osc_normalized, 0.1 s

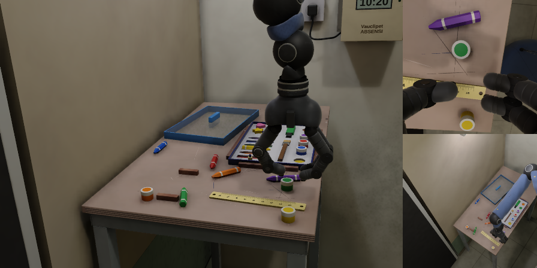R 535 -207 57, -1 -1 -100, -100 0 1, 29, tips 0 -26 158, 15 25 161, -15 25 161. Base. Camera 464 622 437, 29 -90 -32, -96 -29 -5

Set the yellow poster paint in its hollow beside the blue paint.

[0.005, 0.135, -0.031, 0.000, 0.000, 0.000, 0.62, 0.000, 0.000, 0.000, 0.000, 0.000, 0.000, 0.000, 0.000, 0.000, 0.000, 0.000, 0.000]
